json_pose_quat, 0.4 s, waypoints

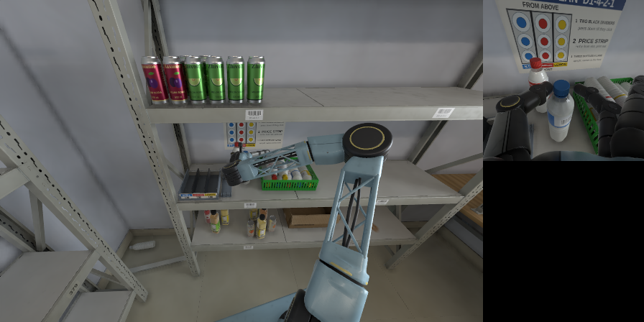R 802 -61 1150, 86 -46 -23, -47 -88 1, 39, tips 0 -32 176, 30 123 159, 0 30 178, -30 125 157. Base. Head -15 34. Camera 26 180 1651, 80 -22 -56, -27 -96 0
{"arm": {"position": [0.802, -0.061, 1.150], "rotation": [0.154, 0.762, -0.186, 0.601], "gripper": 0.039, "thumb": [0.000, -0.032, 0.176], "index": [0.030, 0.123, 0.159], "middle": [0.000, 0.030, 0.178], "ring": [-0.030, 0.125, 0.157]}, "base": [0.000, 0.000, 0.000], "head": [-0.270, 0.595]}

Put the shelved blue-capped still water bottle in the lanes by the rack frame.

{"arm": {"position": [0.804, -0.058, 1.149], "gripper": 0.040, "index": [0.030, 0.125, 0.157]}}
